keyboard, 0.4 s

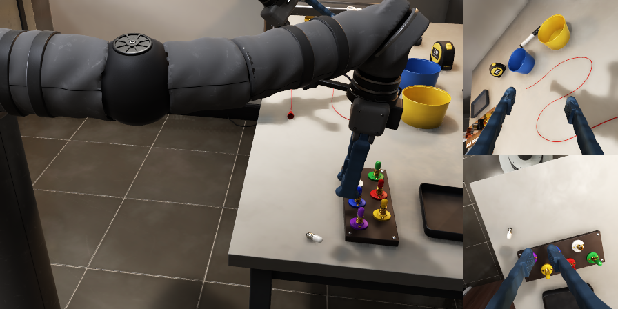R 188 473 684, -7 100 6, 24 -4 97, 25. L 214 412 1144, 73 67 11, -52 65 -55, 90. Camera 547, 1 53 85, 100 -1 0

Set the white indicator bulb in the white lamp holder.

R> a13 f2 s13 i8 q42
